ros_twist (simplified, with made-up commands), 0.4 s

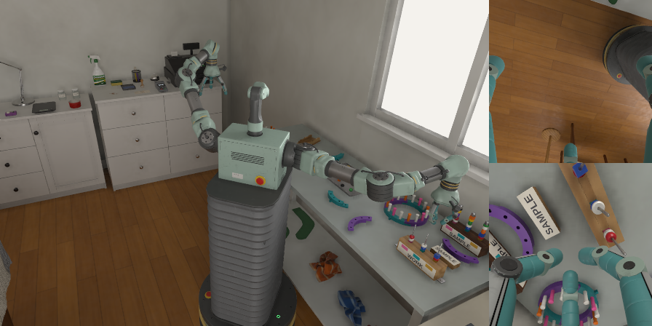R -17 -772 184, -1 -1 -100, 25 97 -1, 21, tips 0 -18 147, 16 9 147, -16 9 147. L 498 414 399, 0 0 -100, 0 -100 0, 142, tips 0 82 147, 71 -41 147, -71 -41 147. Base. Camera -1323 -427 1044, 82 29 -49, 34 -94 2

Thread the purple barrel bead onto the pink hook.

right_twist: {linear: {x: 0.228, y: 0.038, z: -0.030}, angular: {x: 0.00, y: 0.00, z: 0.00}}
right_gripper: {position: 0.021}
right_thumb: {thumb_x: 0.000, thumb_y: 0.000, thumb_z: 0.000}
right_index: {index_x: 0.000, index_y: 0.000, index_z: 0.000}
right_middle: {middle_x: 0.000, middle_y: 0.000, middle_z: 0.000}
left_twist: {linear: {x: 0.000, y: 0.000, z: 0.000}, angular: {x: 0.00, y: 0.00, z: 0.00}}
left_gripper: {position: 0.142}
left_thumb: {thumb_x: 0.000, thumb_y: 0.000, thumb_z: 0.000}
left_index: {index_x: 0.000, index_y: 0.000, index_z: 0.000}
left_middle: {middle_x: 0.000, middle_y: 0.000, middle_z: 0.000}
cmd_vel: {linear: {x: 0.000, y: 0.000}, angular: {z: 0.000}}
